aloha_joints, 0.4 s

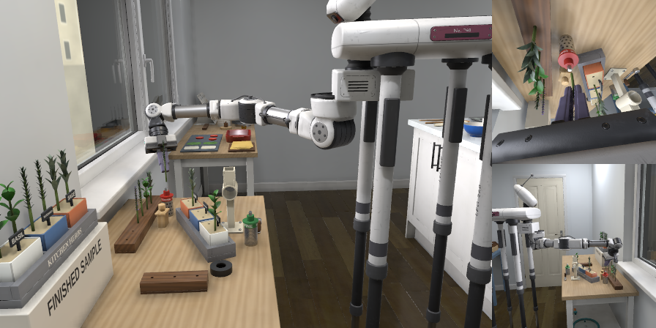R joints 46 96 -96 53 131 -101 -110, 815 -109 169, -28 50 -82, -87 -50 0, 4. Torso joints 667. Base. Camera 320 1207 539, 15 -96 -25, -99 -15 -3
[0.795, 1.669, -1.682, 0.933, 2.284, -1.759, -1.915, 0.04, 0.667, 0.000, 0.000, 0.000]

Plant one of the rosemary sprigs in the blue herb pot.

[0.692, 1.702, -1.694, 1.095, 2.249, -1.874, -2.151, 0.05, 0.669, 0.000, 0.000, 0.000]
